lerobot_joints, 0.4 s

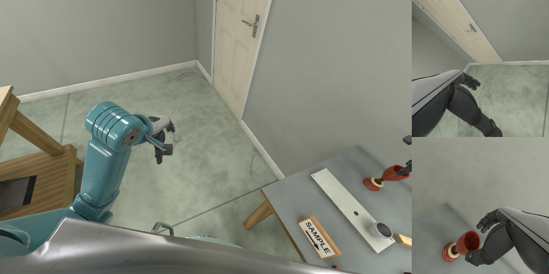R joints 26 44 6 65 15 -68 38, 472 -646 156, 0 0 -100, 56 -83 0, 56, tips 15 11 125, 24 82 125, 7 82 126. L joints 15 15 -19 143 5 -115 26, 368 180 268, 0 0 -100, -100 0 0, 96, tips 15 12 123, 21 -106 124, 4 -106 125. Torso joints 426. Base. Camera 107 12 675, 60 10 -80, 16 -99 0
{"right_j1.pos": 25.8, "right_j2.pos": 43.7, "right_j3.pos": 5.9, "right_j4.pos": 65.2, "right_j5.pos": 14.6, "right_j6.pos": -67.6, "right_j7.pos": 38.1, "right_grip.pos": 58, "right_thumb_x.pos": 14.9, "right_thumb_y.pos": 11.0, "right_thumb_z.pos": 124.5, "right_index_x.pos": 24.0, "right_index_y.pos": 82.0, "right_index_z.pos": 125.5, "right_middle_x.pos": 6.7, "right_middle_y.pos": 82.0, "right_middle_z.pos": 125.6, "left_j1.pos": 15.4, "left_j2.pos": 14.7, "left_j3.pos": -19.3, "left_j4.pos": 143.2, "left_j5.pos": 5.1, "left_j6.pos": -115.2, "left_j7.pos": 25.8, "left_grip.pos": 100, "left_thumb_x.pos": 15.1, "left_thumb_y.pos": 12.0, "left_thumb_z.pos": 123.1, "left_index_x.pos": 21.2, "left_index_y.pos": -105.7, "left_index_z.pos": 124.2, "left_middle_x.pos": 4.1, "left_middle_y.pos": -106.2, "left_middle_z.pos": 125.3, "t1.pos": 426.2, "forward.pos": 0.0, "left.pos": 0.0, "turn_left.pos": 0.0}

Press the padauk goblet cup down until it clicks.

{"right_j1.pos": 25.9, "right_j2.pos": 43.4, "right_j3.pos": 5.7, "right_j4.pos": 65.0, "right_j5.pos": 14.4, "right_j6.pos": -67.5, "right_j7.pos": 38.3, "right_grip.pos": 38, "right_thumb_x.pos": 14.9, "right_thumb_y.pos": 18.9, "right_thumb_z.pos": 124.6, "right_index_x.pos": 24.0, "right_index_y.pos": 72.1, "right_index_z.pos": 125.5, "right_middle_x.pos": 6.7, "right_middle_y.pos": 71.5, "right_middle_z.pos": 125.7, "left_j1.pos": 15.4, "left_j2.pos": 14.7, "left_j3.pos": -19.3, "left_j4.pos": 143.2, "left_j5.pos": 5.1, "left_j6.pos": -115.2, "left_j7.pos": 25.8, "left_grip.pos": 100, "left_thumb_x.pos": 15.1, "left_thumb_y.pos": 12.0, "left_thumb_z.pos": 123.1, "left_index_x.pos": 21.2, "left_index_y.pos": -105.7, "left_index_z.pos": 124.2, "left_middle_x.pos": 4.1, "left_middle_y.pos": -106.2, "left_middle_z.pos": 125.3, "t1.pos": 426.2, "forward.pos": -0.1, "left.pos": -0.2, "turn_left.pos": 0.0}
